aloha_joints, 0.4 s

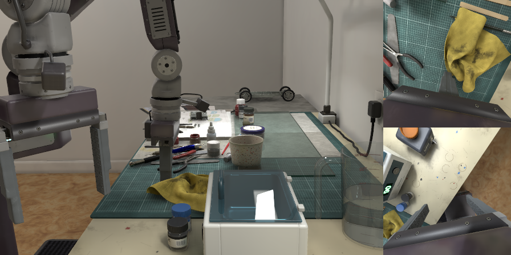R joints -40 38 88 -1 54 40, 399 74 129, 0 0 -100, 0 -100 0, 110. L joints 55 37 136 1 10 -11, 209 380 13, -4 -4 -100, 71 -71 0, 0. Torso joints 566. Camera 891 -99 345, -75 62 -25, 64 76 -4
[0.955, 0.649, 2.379, 0.022, 0.175, -0.193, 0.00, -0.690, 0.666, 1.532, -0.012, 0.940, 0.697, 1.00, 0.566]

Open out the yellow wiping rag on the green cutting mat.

[1.059, 0.651, 2.438, -0.123, 0.179, -0.153, 0.00, -0.691, 0.662, 1.534, -0.012, 0.941, 0.698, 1.00, 0.565]
